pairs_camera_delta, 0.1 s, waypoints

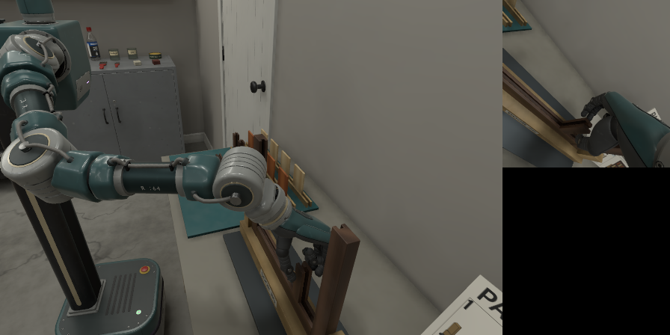R 93 181 522, 8 96 28, 93 -17 32, 33, tips 15 22 124, 24 71 125, 6 71 125, -10 40 66, -22 38 59. Base. Camera 571, 1 -86 -51

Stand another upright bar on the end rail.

position x=+0 y=-7 z=-4 rotation rx=+0.1 ry=+0.6 rz=+0.2 grip=+1 thumb thumb_x=+0 thumb_y=+0 thumb_z=+0 index index_x=+0 index_y=-1 index_z=+0 middle middle_x=+0 middle_y=-1 middle_z=+0 ring ring_x=+0 ring_y=+0 ring_z=+0 little little_x=+0 little_y=+0 little_z=+0 | base forward=+0 left=+0 turn_left=+0.0
